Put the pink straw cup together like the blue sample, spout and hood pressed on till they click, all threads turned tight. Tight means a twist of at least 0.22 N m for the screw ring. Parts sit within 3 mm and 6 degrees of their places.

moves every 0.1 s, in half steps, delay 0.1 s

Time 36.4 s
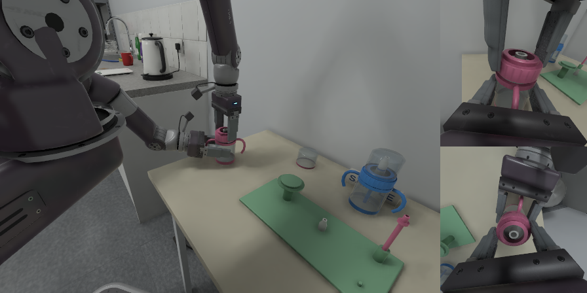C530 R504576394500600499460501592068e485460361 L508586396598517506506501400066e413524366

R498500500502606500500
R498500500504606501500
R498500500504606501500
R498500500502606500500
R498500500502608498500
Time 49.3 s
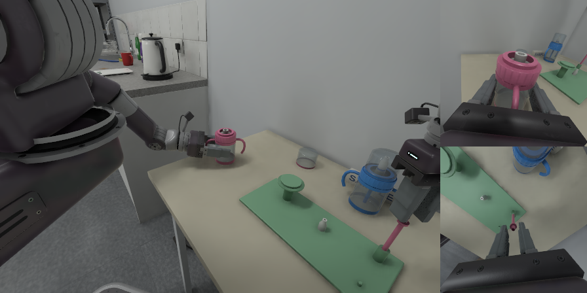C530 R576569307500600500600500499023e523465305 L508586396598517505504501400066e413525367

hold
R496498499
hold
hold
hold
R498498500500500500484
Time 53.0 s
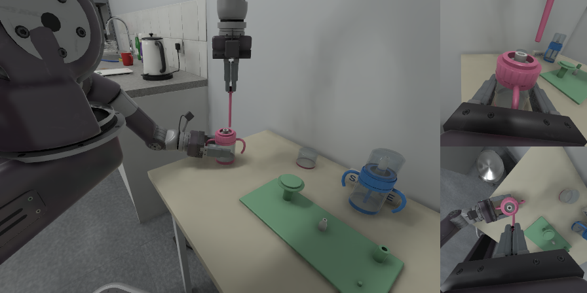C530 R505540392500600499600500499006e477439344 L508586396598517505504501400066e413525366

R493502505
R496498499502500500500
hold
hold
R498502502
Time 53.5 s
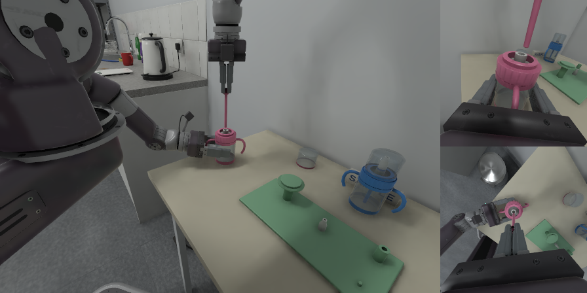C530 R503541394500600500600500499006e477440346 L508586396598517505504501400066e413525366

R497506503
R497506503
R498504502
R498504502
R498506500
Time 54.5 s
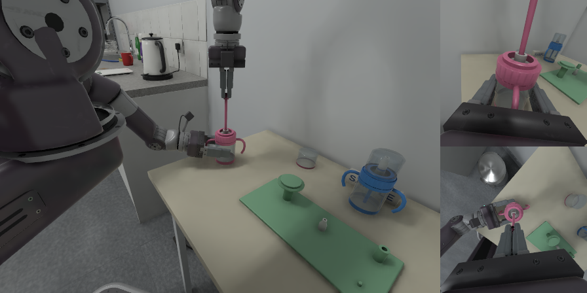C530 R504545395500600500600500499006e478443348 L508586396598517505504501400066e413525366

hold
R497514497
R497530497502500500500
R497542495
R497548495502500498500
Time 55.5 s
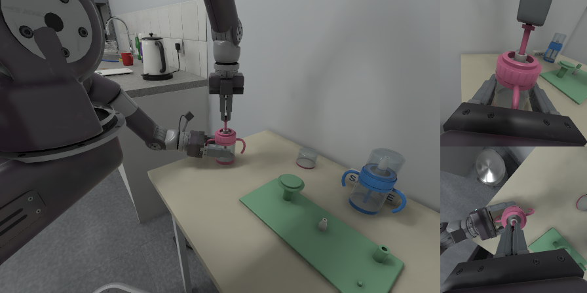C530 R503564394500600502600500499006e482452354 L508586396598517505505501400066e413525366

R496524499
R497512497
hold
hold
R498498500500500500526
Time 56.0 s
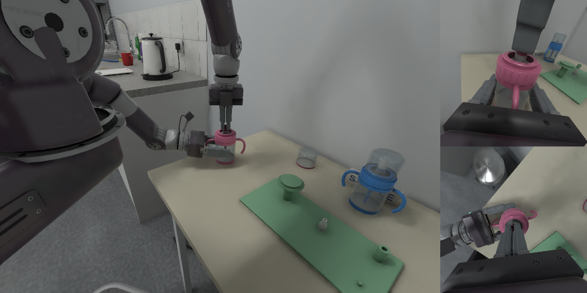C530 R503570394500600502600500499006e483456357 L508586396598517504504501400066e413525366

hold
hold
hold
R497492497
R499472496
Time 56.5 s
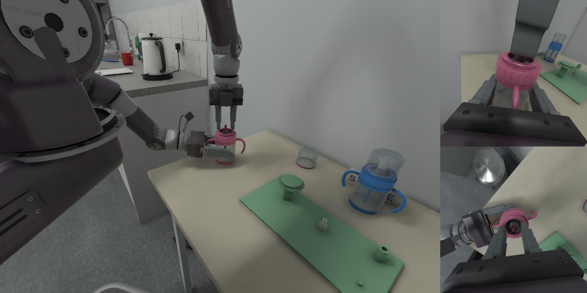C530 R503570394500600502600500499032e483456357 L508586396598517505504501400066e413525366

R505450489
R522450466
R540464439
R554484424
R557500418498500500500
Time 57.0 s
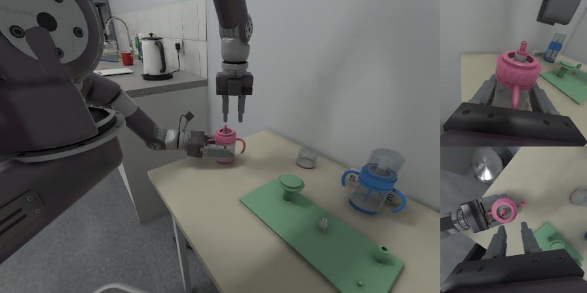C530 R510560385500600503600500499032e484449349 L508586396598517504504501400066e413525366

R557510418
R557518416
R557522416
R555526418
R555528418496500499500
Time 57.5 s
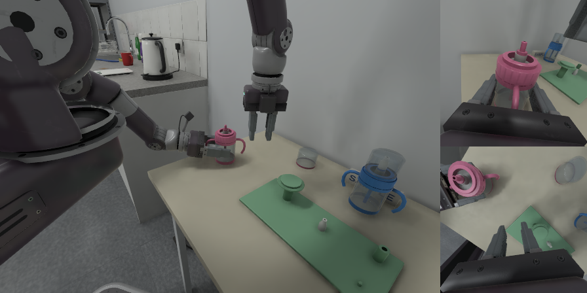C530 R526564364499600502600501499032e495448338 L508586396598517505504501400066e413525366

R555532418
R557534420
R555536420498500498500
R555538420
R554540422
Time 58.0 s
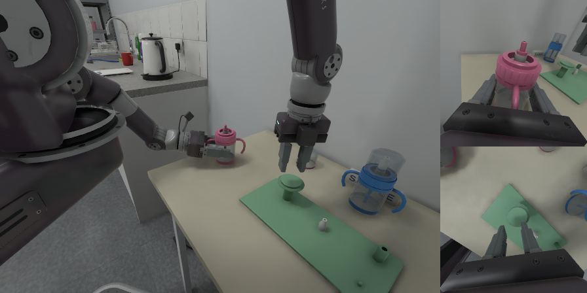C530 R542574343499600501600501499032e508455328 L508586396598517505504501400066e413525366

R552542423
R549544427497500497500
R540544441
R528540459
R513522478
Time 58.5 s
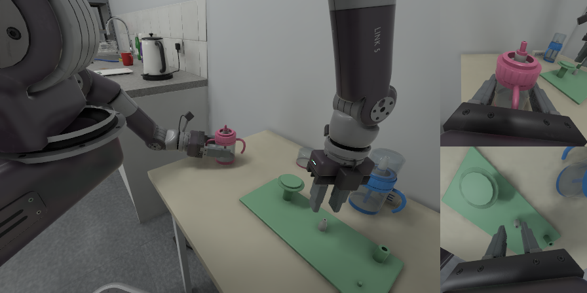C530 R555586325499600500600501499032e519467318 L508586396598517505504501400066e413525366

R502506492
hold
hold
R498518500
R496538501
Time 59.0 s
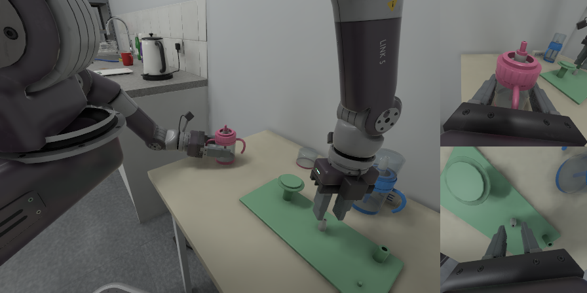C530 R556588323500600500600500499032e521470316 L508586396598517505504501400066e413525366

R496544501
R498538500
R498520498
R498504498
R496498499
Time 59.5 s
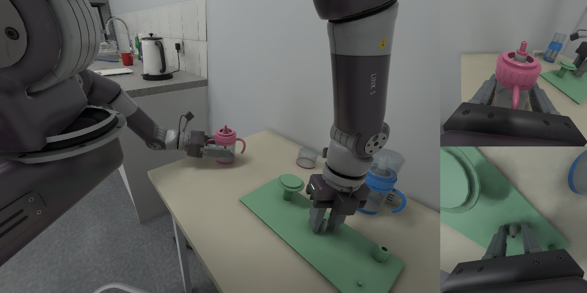C530 R556597324500600500600500499032e523478317 L508586396598517505504501400066e413525366

hold
hold
hold
R498498500500500500468
hold
hold
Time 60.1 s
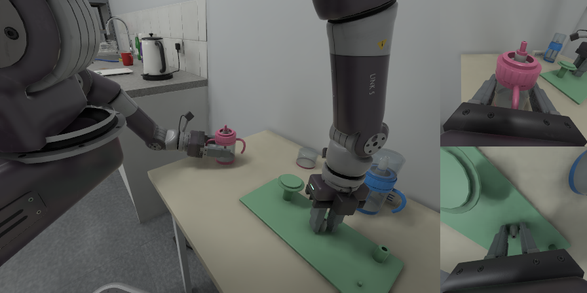C530 R555598324500600500600500499015e523478317 L508586396598517505504501400066e413525367

hold
R496482499
R495456503
R486434517
R469424536
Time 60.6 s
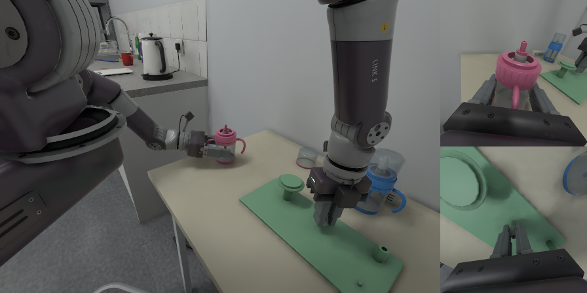C530 R555592325500600500600500499014e522474317 L508586396598517505504501400066e413525367

R457426556
R450434567
R445444574
R442450577
R441456579
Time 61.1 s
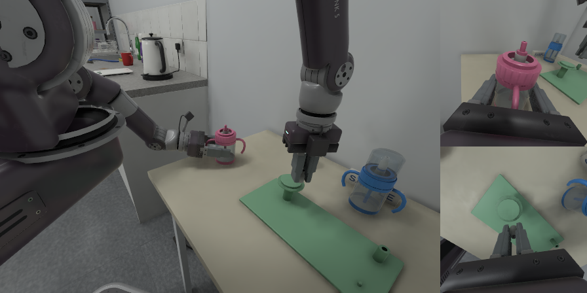C530 R543574341501600499600499499014e510458326 L508586396598517505504501400066e413525366

R440460579
R439462581
R439466583
R436468584
R436472584503500503500
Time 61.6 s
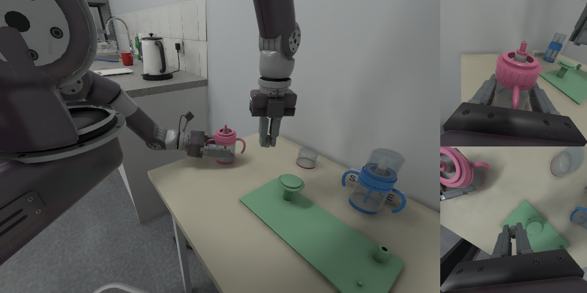C530 R527564363501600499600499499014e497450337 L508586396598517505504501400066e413525366

R436476584
R436480584
R436486586
R436496586
R445510572
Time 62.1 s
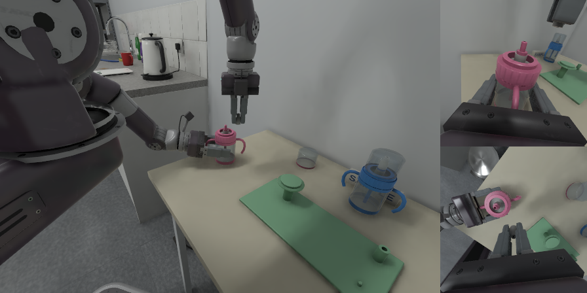C530 R510560385500600499600500499014e486448347 L508586396598517505505501400066e413525366

R463524549
R478524526
R490512508
hold
hold
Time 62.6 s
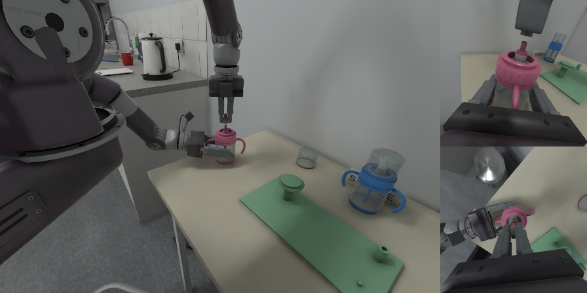C530 R503564394500600500600500499014e482453355 L508586396598517505505501400066e413525366

hold
R498502500
R498504500
R498506500
R498506500
R498508500
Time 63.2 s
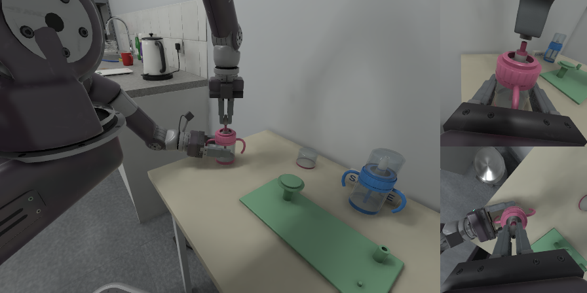C530 R503565394500600500600500499014e482454355 L508586396598517505504501400066e413525366

R498508500
R498508500
R498506500
R498506498
R498506498
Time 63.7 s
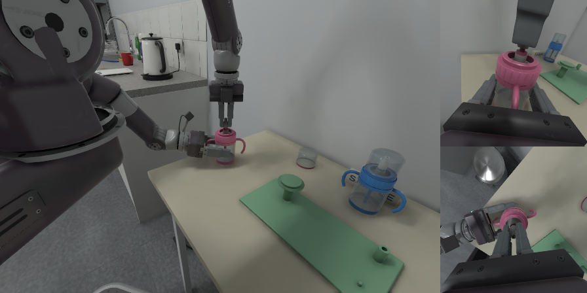C530 R504568395500600500600500499014e483456357 L508586396598517505504501400066e413525366

R498504500
hold
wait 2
R497504497
R497508497
R497510497
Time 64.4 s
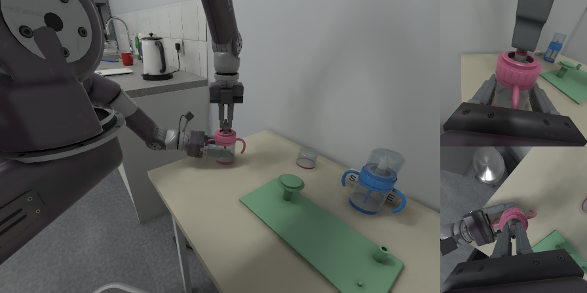C530 R504569395500600500600500499014e483456357 L508586396598517505504501400066e413525366

R497514497
R497516497
R497518495
R497522495
R497524495
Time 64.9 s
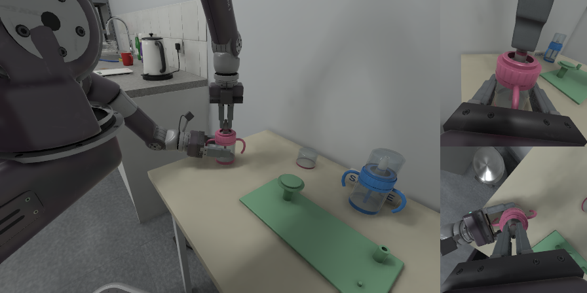C530 R504569395500600500600500499014e483456357 L508586396598517505505501400066e413525366

R497524495
R500498500500500500500 L500500500
hold
R498500500
hold
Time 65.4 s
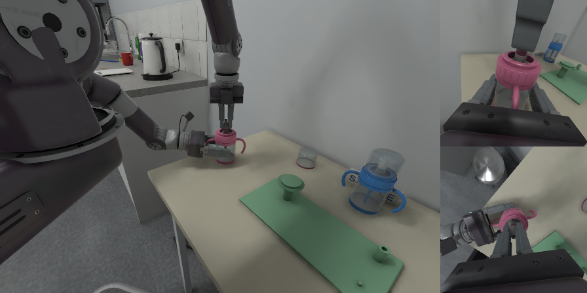C530 R504569395500600500600500499014e483457357 L508586396598517504504501400066e413525367

hold
hold
R497500497498500500540
R497498497498500500540
R498498498500500500540
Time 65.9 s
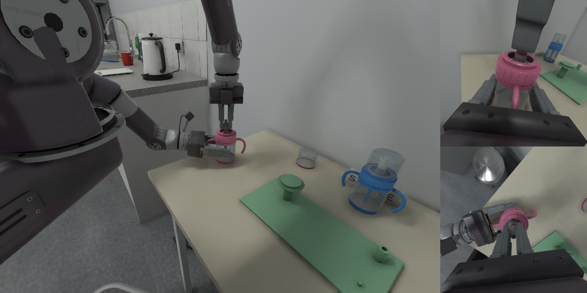C530 R504569395500600500600500499029e483457357 L508586396598517504504501400066e413525366

R498498498500500500525
hold
hold
R498486500
R500460500502500500500
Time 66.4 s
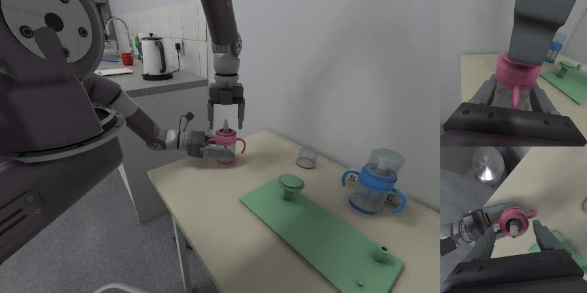C530 R504570394500600499600500499079e483457357 L508586396598517505504501400066e413525366

R513444499502502498500
R542452495502506498500
R573470494504510501500
R596492493504514501500
R603508490504516499500
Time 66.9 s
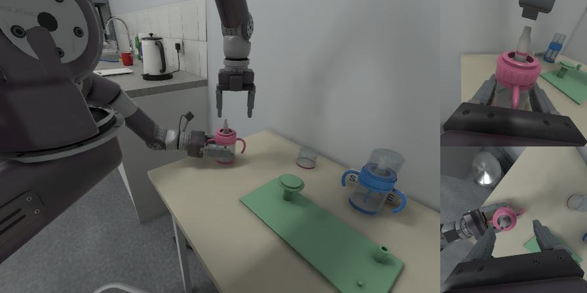C530 R513559394500600502600500494079e486452352 L508586396598517504504501400066e413525366

R605518490505518497500
R603524490507520497500
R603528490507520497500
R603532490507520495500
R600538491505520495500
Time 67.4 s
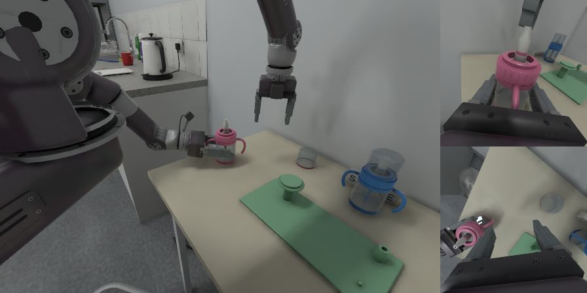C530 R541564392501600507597501477079e502463350 L508586396598517505504501400066e413525366

R598544491505520495500
R592550492505518495500
R582554491505514497500
R559556495505510497500
R533546497503508497500
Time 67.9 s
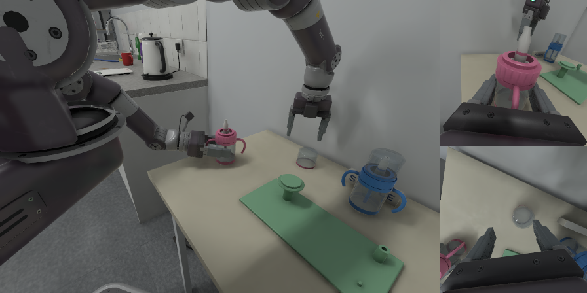C530 R567577390504599511592501462079e516485348 L508586396598517505504501400066e413525366

R513524499
hold
hold
hold
hold
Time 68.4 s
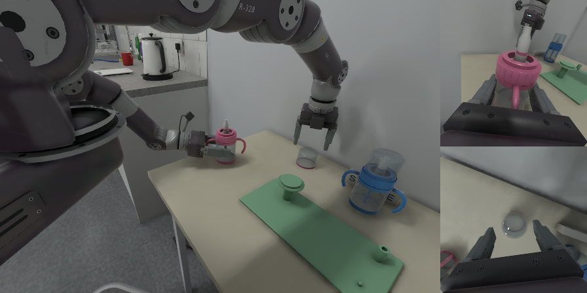C530 R572583390505599512591500458079e518494348 L508586396598517504504501400066e413525366

hold
R496498499
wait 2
R498516498
R499534496
R499542496
R498540498
